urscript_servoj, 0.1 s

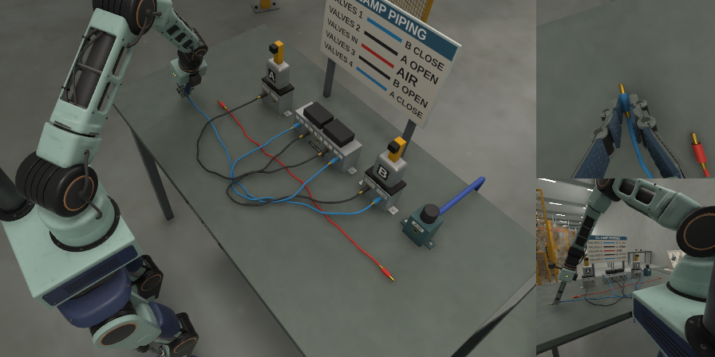R joints -27 50 8 93 34 28 -88, 483 406 56, 0 43 -90, 100 0 0, 12. Torso joints 436. Base. Camera 79 -606 1008, 35 47 -81, 80 -59 0
servoj([-0.4626, 0.8764, 0.1401, 1.6215, 0.6010, 0.4881, -1.5404])
rq_move(232)
set_torso([0.436])
set_base([0.000, 0.000, 0.0000])

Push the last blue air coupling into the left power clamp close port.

servoj([-0.4995, 0.7878, 0.0956, 1.6908, 0.6428, 0.4517, -1.4182])
rq_move(255)
set_base([0.000, 0.000, 0.0001])
